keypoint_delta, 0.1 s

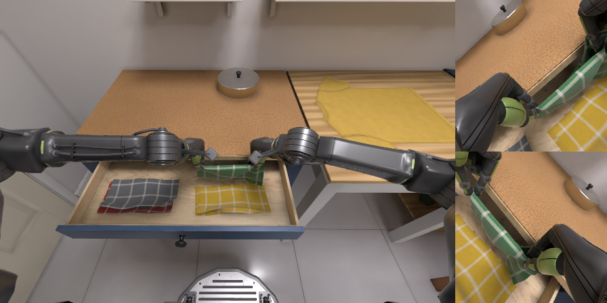R 93 506 365, -8 100 -3, -40 0 92, 0, tips 14 41 126, 17 56 127, 7 45 62, -10 43 56, -22 42 51. L -88 501 362, 9 100 -1, -20 0 -98, 0, tips 14 -39 125, 17 -54 126, 7 -45 63, -10 -43 56, -22 -42 51. Base. Head 0 50. Camera 1308, 0 77 64, 100 0 0

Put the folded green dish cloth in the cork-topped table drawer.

R500505488500500500500500500t502518494i502483494m500500500r500500500l500500500 L499507488499500495501500504t502485495i502515494m500500501r499500500l500500500
